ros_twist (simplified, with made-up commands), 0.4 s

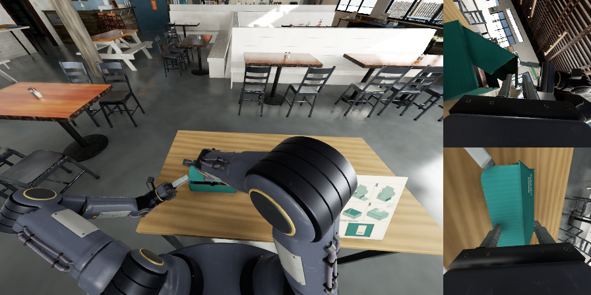R 449 41 187, 50 -2 -87, 87 -4 50, 70. L 425 166 153, 49 -84 24, -42 2 91, 22. Base. Head 0 46. Camera 53 2 743, 69 0 -72, 0 -100 0

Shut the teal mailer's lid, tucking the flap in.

right_twist: {linear: {x: 0.000, y: 0.000, z: 0.000}, angular: {x: 0.00, y: 0.00, z: 0.00}}
right_gripper: {position: 0.070}
left_twist: {linear: {x: 0.130, y: 0.091, z: 0.044}, angular: {x: 0.12, y: 0.98, z: 0.10}}
left_gripper: {position: 0.062}
cmd_vel: {linear: {x: 0.000, y: 0.000}, angular: {z: 0.000}}
head: {pan: 0.00, tilt: 0.00}
